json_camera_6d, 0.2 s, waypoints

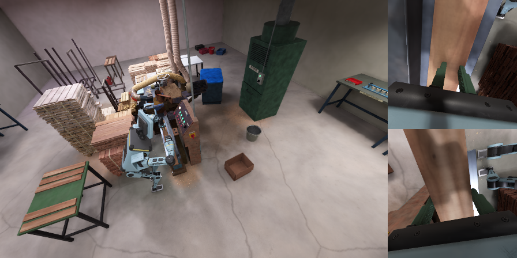R -302 259 1928, 8 71 70, -94 28 -17, 76. L -489 15 2340, 8 70 71, -95 28 -16, 26. Base. Camera 1660, -8 -70 -71
{"right": {"position": [-0.302, 0.259, 1.928], "rotation": [0.317, 0.651, -0.690, -0.945, 0.280, -0.170], "gripper": 0.076}, "left": {"position": [-0.489, 0.015, 2.340], "rotation": [0.313, 0.661, -0.682, -0.946, 0.279, -0.164], "gripper": 0.026}, "base": [0.000, 0.000, 0.000]}

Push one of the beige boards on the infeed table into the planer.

{"right": {"position": [-0.352, 0.228, 2.010], "rotation": [0.313, 0.659, -0.684, -0.947, 0.273, -0.171], "gripper": 0.066}, "left": {"position": [-0.473, -0.018, 2.380], "rotation": [0.313, 0.661, -0.682, -0.947, 0.272, -0.171], "gripper": 0.026}, "base": [0.000, 0.000, -0.001]}
